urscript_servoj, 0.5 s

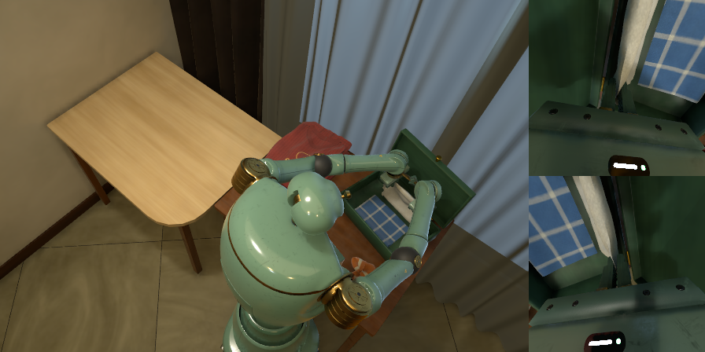R joints 68 0 -53 46 64 -95 -26, 650 -73 135, 29 0 -96, 96 0 29, 4. L joints 66 0 -50 45 61 -94 -29, 650 83 123, 28 0 -96, -96 0 -28, 7. Torso joints 369. Base. Camera -325 -374 1615, 31 44 -84, 83 -55 2
servoj([1.1797, 0.0072, -0.9166, 0.8023, 1.1122, -1.6538, -0.4608]) # right
rq_move(246) # right
servoj([1.1503, 0.0059, -0.8642, 0.7860, 1.0650, -1.6438, -0.5010]) # left
rq_move(239) # left
set_torso([0.369])
set_base([0.000, 0.000, 0.0000])

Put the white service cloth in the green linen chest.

servoj([1.0679, 0.0917, -0.8966, 1.0853, 1.2031, -1.8786, -0.2675]) # right
rq_move(255) # right
servoj([1.0293, 0.0849, -0.8429, 1.0710, 1.1434, -1.8627, -0.3192]) # left
rq_move(243) # left
